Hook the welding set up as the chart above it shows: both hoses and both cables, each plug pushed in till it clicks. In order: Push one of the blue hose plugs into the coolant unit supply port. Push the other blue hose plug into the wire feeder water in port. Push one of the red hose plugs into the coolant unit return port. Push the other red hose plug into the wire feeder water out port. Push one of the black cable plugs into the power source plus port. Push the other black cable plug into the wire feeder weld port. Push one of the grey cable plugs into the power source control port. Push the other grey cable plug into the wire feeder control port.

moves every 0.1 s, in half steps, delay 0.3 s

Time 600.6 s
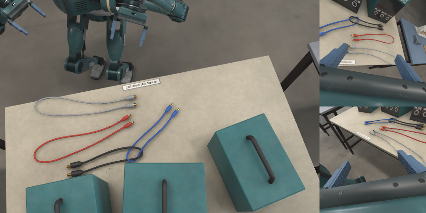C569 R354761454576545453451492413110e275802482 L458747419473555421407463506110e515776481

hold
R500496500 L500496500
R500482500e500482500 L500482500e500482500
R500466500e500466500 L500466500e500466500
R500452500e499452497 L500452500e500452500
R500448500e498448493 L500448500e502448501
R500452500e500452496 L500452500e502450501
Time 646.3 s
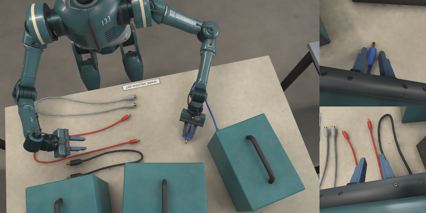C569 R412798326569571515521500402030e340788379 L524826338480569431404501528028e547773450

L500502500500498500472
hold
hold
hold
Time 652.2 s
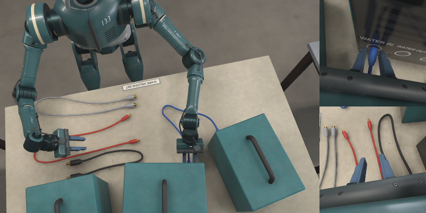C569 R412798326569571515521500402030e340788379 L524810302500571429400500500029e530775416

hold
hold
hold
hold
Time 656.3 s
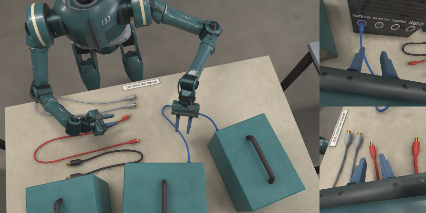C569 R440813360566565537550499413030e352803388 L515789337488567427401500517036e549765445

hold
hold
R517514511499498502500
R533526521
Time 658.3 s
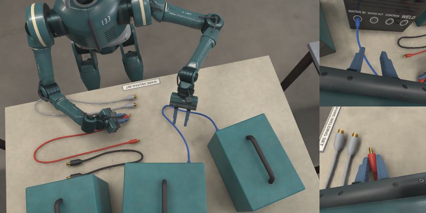C569 R452826366563567538552500415016e359807392 L513787343485567427402500520036e551763451

R488446491
R482416486
R480406486
R482394485502502501500e504468467
R485394483502506501500e506468468
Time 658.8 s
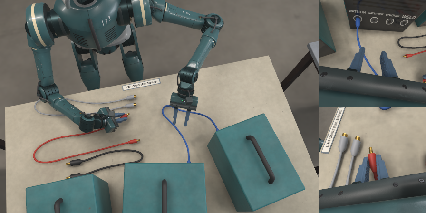C569 R450819365563567538552500415016e358805390 L513787343485567427402500520036e551763451

R492416482500518500500e500476478
R499438476497530501500e494484487
R503460475499538504500
R505474476499538504500
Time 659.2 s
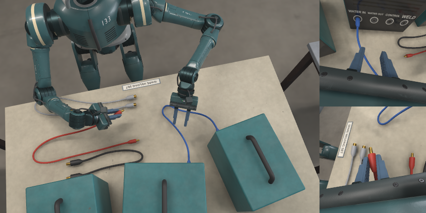C569 R446798362564568536549500413016e358799383 L513787343485567427402500520036e551763451

R506484479499538502500
R508488479499538502500
R508492479499538504500
R508494479499538504500
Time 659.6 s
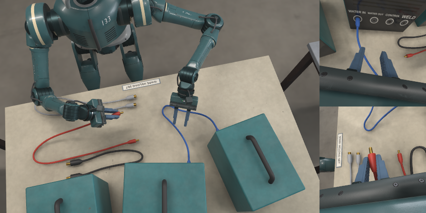C569 R447790357570569518524500403016e357797381 L513787343485567427402500520036e551763451

R508496479499540504500e509508504
R507498481501540503500e515508506
R507500481501538503500
R505500481500538504500
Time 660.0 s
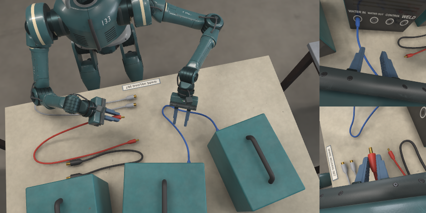C569 R448789353571571497496500400016e356797382 L513787343485567427402500520036e551763451

R506500483500538504500
R506498483499536502500
R502500488499524502500
hold
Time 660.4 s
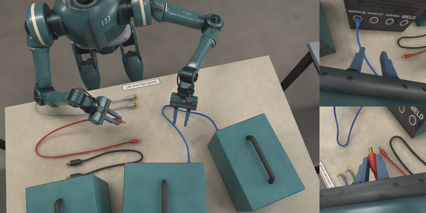C569 R450788349566572479469500405016e359798382 L513787343485567427402500520036e551763451

hold
hold
hold
hold
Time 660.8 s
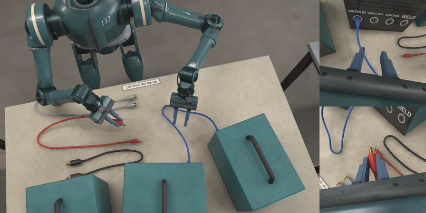C569 R450788347562573469456500410016e362798382 L513787343485567427402500520036e551763451

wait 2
B500501500
B500504501
B500507503
B501511505
B502515506
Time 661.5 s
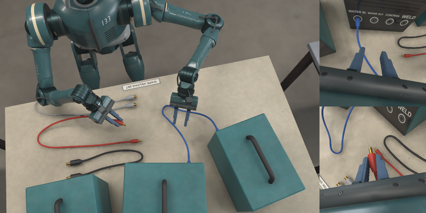C569 R450788347562573470456500410016e362798382 L514787343485567427402500520036e551763451

B502519507
R502500501 B502522508
B502525510
B502528511
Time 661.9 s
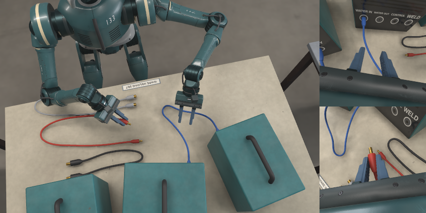C569 R457788348562573471457500410016e367798382 L520787345486567427402500519036e555763454

B503531512
B503533513
B503535514
B503536514
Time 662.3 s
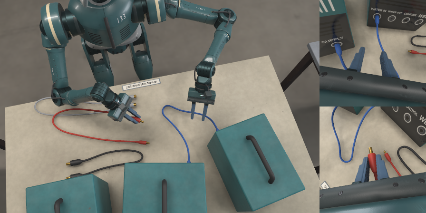C569 R472788351563573472460500408016e380798382 L535787349489567427401500516036e566763459

B504538515
B504539515
B503540515
B503541516
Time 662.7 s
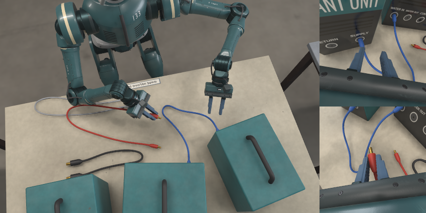C569 R491788355564573475464500407016e397798382 L554787356492567426401500512036e580763466

B503541516
B504540516
B504539515
B504539515
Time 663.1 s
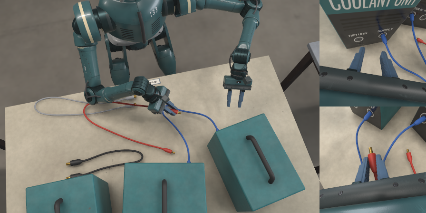C569 R513788361565573478468500405016e418798384 L576787364495567426400500507036e596763476

B503537514
B503535514
B503534514
B503531512
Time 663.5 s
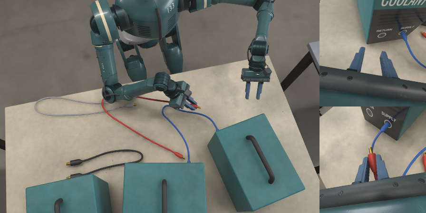C569 R536788368566573481473500404016e443798386 L599787375498567426400500502036e616763488

B502529511
B502526510
B502523509
B502519508
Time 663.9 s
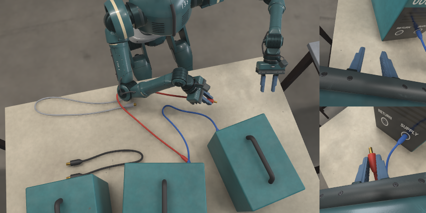C569 R553788374567573483476500403016e459798389 L615787383501567426400500499036e628763497

B502516506
B501513505
B501509504
B500505502
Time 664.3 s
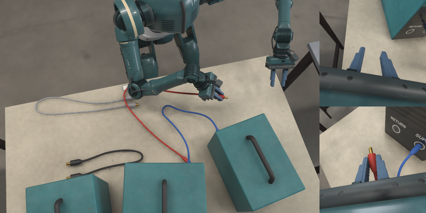C569 R563788377567573485478500402016e467798391 L625787388503567426400500496036e635763502

hold
hold
hold
hold
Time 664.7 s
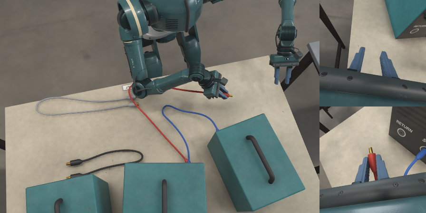C569 R567788379567573486479500402016e472798392 L629787390504567426400500496036e638763505

hold
hold
hold
hold
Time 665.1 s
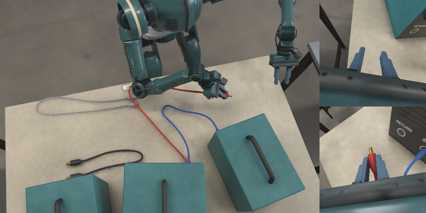C569 R567788379567573486479500402016e472798392 L629787390504567426400500496036e638763505

hold
hold
hold
hold
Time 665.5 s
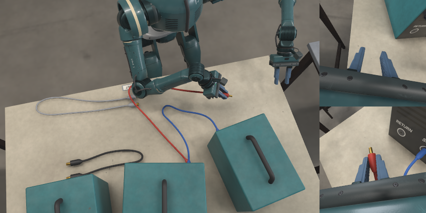C569 R567788379567573486479500402016e472798392 L629787390504567426400500496036e638763505

hold
hold
hold
hold
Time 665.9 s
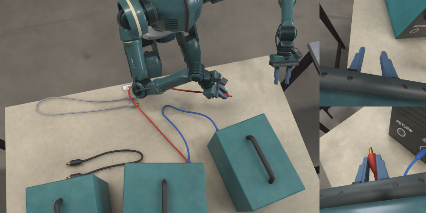C569 R567788379567573486479500402016e472798392 L629787390504567426400500496036e638763505

hold
R505500493500516500500
R509500487501532503500
R514500486500538504500e526488495
R512500485500538504500e520478486
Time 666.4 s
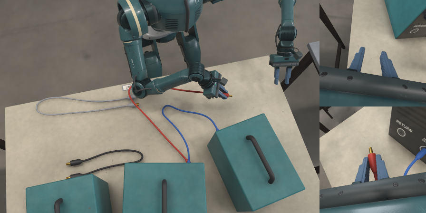C569 R567788379567573485478500402016e472798392 L629787390504567426400500496036e638763505

R511500483501538503500e517472483
R511502483501538503500e520470482
R511506483501538503500e524470483
R511508483501540503500e525470486
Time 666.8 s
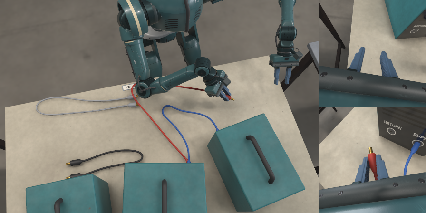C569 R569789376559574468453500412016e477796391 L629787390504567426400500495036e638763505

R512508481501540503500e528468489
R512512481501538503500e529468492
R513518477504538501500e528472494
R515524473504538501500e528472494
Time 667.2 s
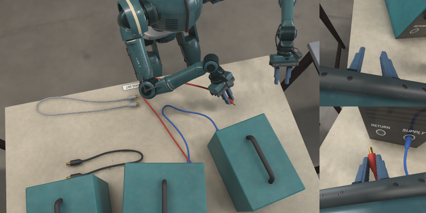C569 R572790372547575454430500428016e481789387 L629787390504567426400500495036e638763505

R515536467502536501500e526470493
R516546463502532501500e524468494
R514554463502524501500e516470493
R514556465502514501500e510472491
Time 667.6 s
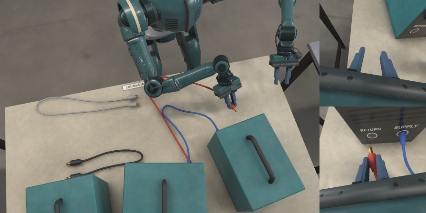C569 R575794367532577444413500450016e487783386 L629787390504567426400500495036e638763505

R513554466500506500500e502476490
R512548470e502476490
R506530483e500484494
hold
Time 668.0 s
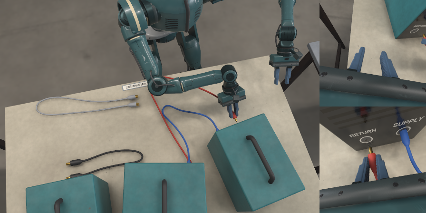C569 R578806359522577441407499464016e491777384 L629787390504567426400500495036e638763505

hold
hold
hold
hold
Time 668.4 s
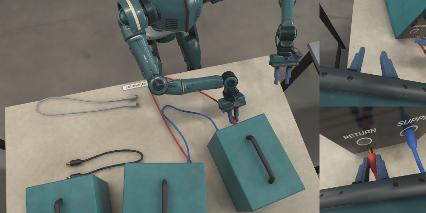C569 R579811356522577441407500464016e491774383 L629787390504567426400500496036e638763505

hold
hold
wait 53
R512500496503502499500e513486501
R524498492e523474502
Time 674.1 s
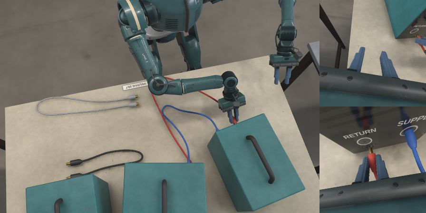C569 R579811356522577441407499464016e491774383 L629787390504567426400500496036e638763505

R521498489e521476502
R511500489e510490502
R502500488
R504500491
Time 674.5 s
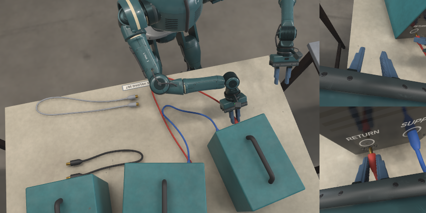C569 R581811355522578441406500465016e493771383 L629787390504567426400500496036e638763505

R504500489
R505500487
hold
hold
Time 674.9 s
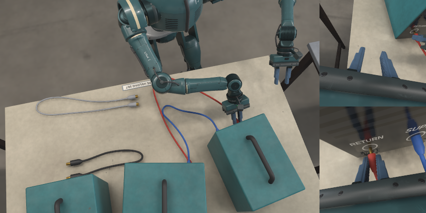C569 R583811353522578441406500465016e495770384 L629787390504567426400500496036e638763505

hold
hold
R506502485
R509502476
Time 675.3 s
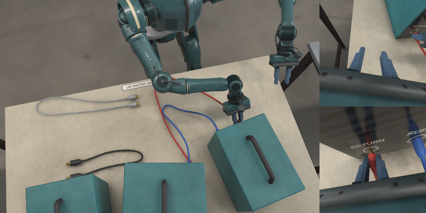C569 R584811352522578441406500465016e495769384 L629787390504567426400500496036e638763505

R510502474
R509502471
R509502471
R505502481
R503502486
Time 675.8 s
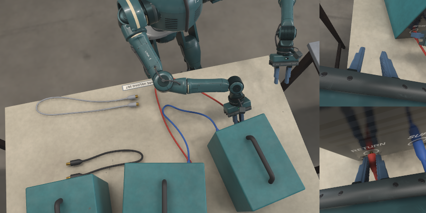C569 R584811350522579442406500465016e497769384 L628787391504567426400500496036e638763505

R500502494
R499502497
R499502502
hold
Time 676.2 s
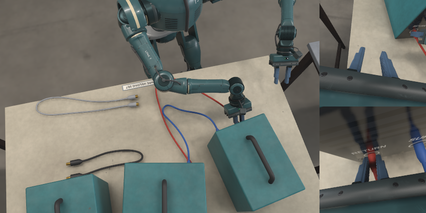C569 R585811349522579442406500465016e497768384 L628787391504567426400500496036e638763505

R499502502500502500500
hold
hold
R499502502500500500515
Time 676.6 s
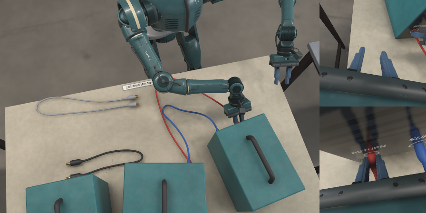C569 R585811349523578441406501465016e496769384 L629787390504567426400500496036e638763505

hold
hold
hold
R500498500
hold
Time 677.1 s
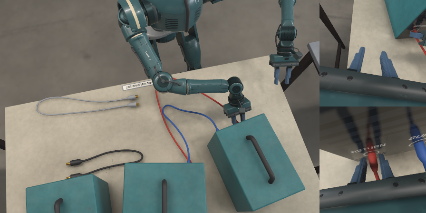C569 R584811350523578441406501465031e496769384 L629787390504567426400500496036e638763505

R498486506
R493466519
R488446530
R486440537
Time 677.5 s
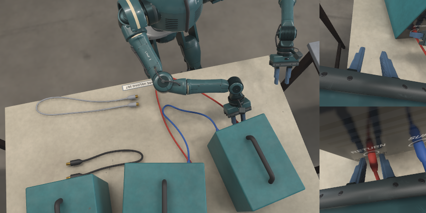C569 R584811350522578441406501465031e496769384 L629787390504567426400500496036e638763505

R484438547
R478438562
R477444566502500501505e493474491
R480454559e494460489
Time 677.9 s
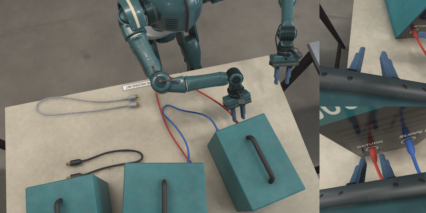C569 R582800356523578441406501465031e494766382 L629787390504567426400500496036e638763505

R486470542e499456491
R493488519
hold
hold
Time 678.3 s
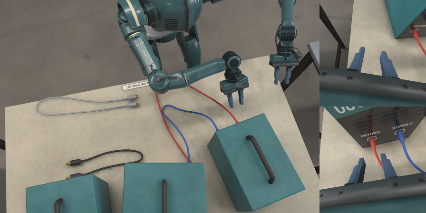C569 R577789369523578441407501464036e493760380 L629787390504567426400500496036e638762505

R500500500
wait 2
B500499500
B500497499
B499494498
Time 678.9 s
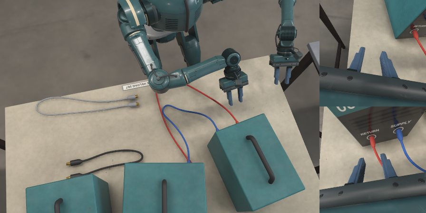C569 R576788370522578442406500465036e493757379 L629787390504567426400500496036e638763505

B499491497
B498487496
B498484495
B498481494
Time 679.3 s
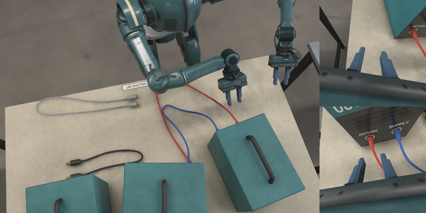C569 R575788369522578441406500465036e491757379 L627787389503567426400500496036e637763504

B497479493
B497476492
B496473492
B496470491
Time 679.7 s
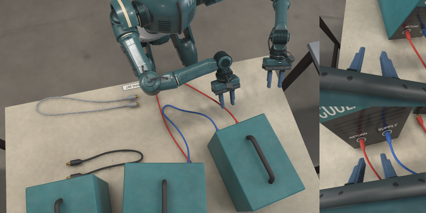C569 R566788366521578441406500466036e484757377 L619787385502567426400500497036e632763500

B496468490
B496466489
B496464489
B495463488
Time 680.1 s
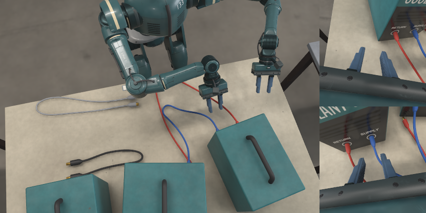C569 R552788361520578441405500469036e470757374 L605787379500567426400500500036e621763494

B495462488
B495461488
B495460488
B494459487
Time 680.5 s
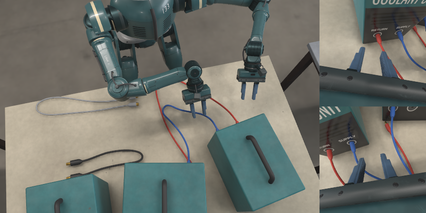C569 R533788355518578440404500472036e453757371 L587787371498567426400500503036e607763485

B494459487
B495459487
B495459487
B495460487
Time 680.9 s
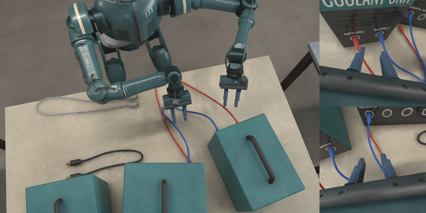C569 R512788349516578439403500476036e433757368 L566787363495567426400500507036e591763477

B495461488
B495462488
B495463488
B495464489
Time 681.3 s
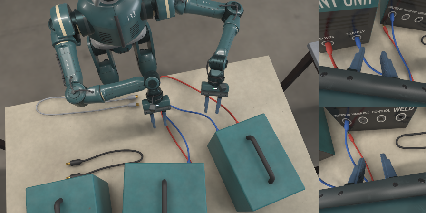C569 R491788343513578439402500479036e412757365 L545787355492567426401500511036e574763468

B495466490
B496469490
R502500501 B496471490
B497473491
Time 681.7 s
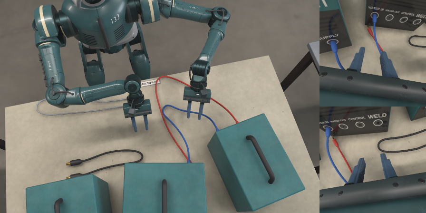C569 R471788339511578438402500482036e393757364 L526787349490567426401500514036e559763461

B497475492
B497478494
B498481494
B498485495
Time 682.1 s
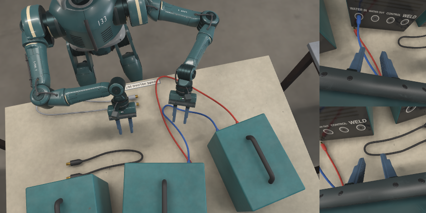C569 R456788336510578438401500485036e377757363 L511787345488567427401500517036e546763455

B498488496
B499491497
B500494498
hold
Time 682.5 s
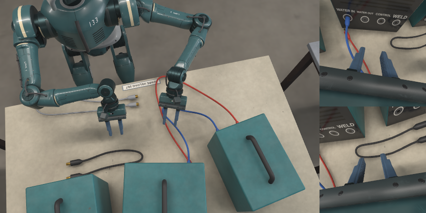C569 R446788335509578438401500487036e367757363 L502787342487567427402500518036e538763452

hold
hold
L498500527500504500492
L495500558502508501500
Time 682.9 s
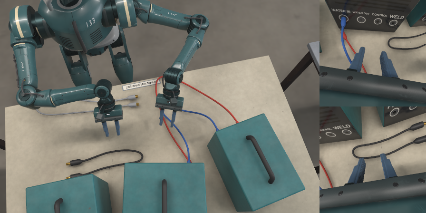C569 R444788334508578438401500487036e364757362 L499787342486567427402500519036e535763451

L495498584502512501500
L493500596502514501500
L493502602503516499500
L492506604503518499500
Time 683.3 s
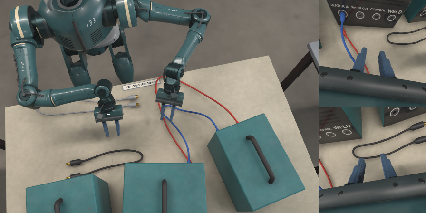C569 R444788334508578438401500487036e364757362 L499787350484567428403500522028e536760457

L494510605502518501500
L495514603502518501500
L497520602504520501500e458428580
L498530600504520501500e458456576
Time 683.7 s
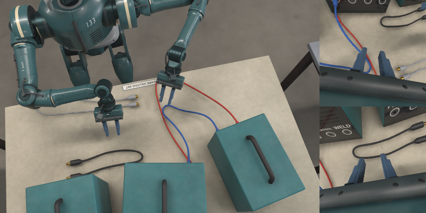C569 R444788334508578438401500487036e364757362 L498788371476568431406501533028e536744477

L501542592502522501500e463484567
L504556585502524501500
L503568570502522501500
L503572555502520501500
